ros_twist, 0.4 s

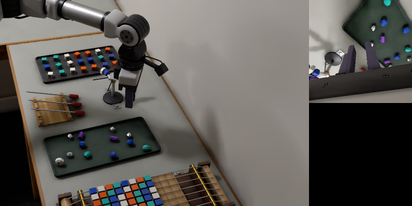R 779 -96 106, 0 0 -100, -63 -78 0, 21. Base. Camera 279 -969 930, 43 64 -64, 86 -50 7

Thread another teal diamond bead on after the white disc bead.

twist: {linear: {x: -0.005, y: -0.197, z: -0.103}, angular: {x: 0.00, y: 0.00, z: 0.63}}
gripper: {position: 0.021}
cmd_vel: {linear: {x: 0.000, y: 0.000}, angular: {z: 0.000}}
